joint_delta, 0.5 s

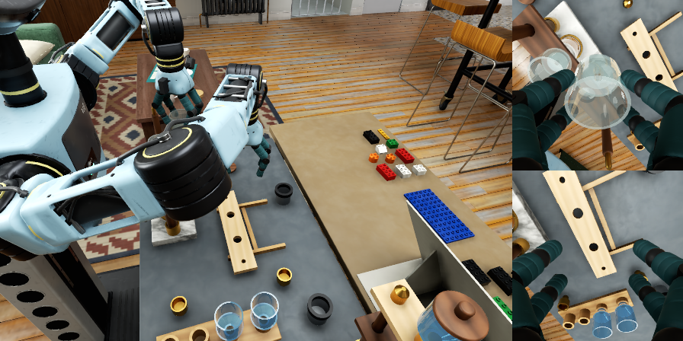R joints 115 21 -105 94 113 -83 89, 453 -36 231, 0 0 -100, 93 -36 0, 62, tips 19 -39 131, 19 39 131, -19 39 131, -19 -39 131. L joints 127 41 -95 124 -57 91 47, 319 98 303, 1 1 -100, 81 -58 0, 39, tips 19 28 131, 19 -28 131, -19 -27 131, -19 28 131. Torso joints 583. Base. Camera 324 -601 731, 20 72 -67, 97 -25 2

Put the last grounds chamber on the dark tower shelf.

R499500500500499501500501t500499500i500500501m500500501 L496372469598474348760485t499495499i501507498m501508498r501493498 B500500500
